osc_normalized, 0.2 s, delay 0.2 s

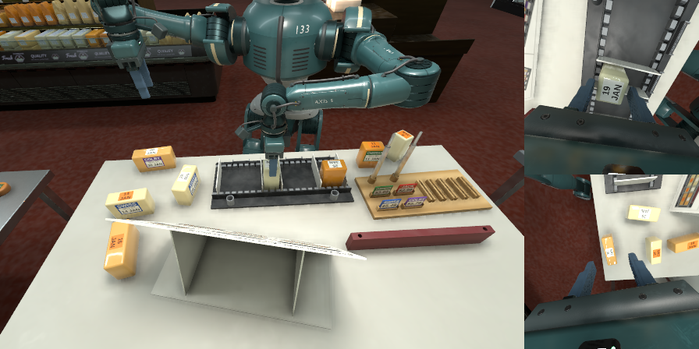R 373 -323 308, 0 0 -100, 92 39 0, 57. L 403 26 111, 1 -1 -100, -97 -25 -1, 57. Base. Camera 894 108 595, -67 -15 -73, -20 98 -2

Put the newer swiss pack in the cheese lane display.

[0.141, 0.114, -0.226, 0.003, -0.007, 0.432, -0.04, -0.029, 0.132, 0.186, -0.001, 0.000, -0.105, -0.04, 0.000, 0.000, 0.000]
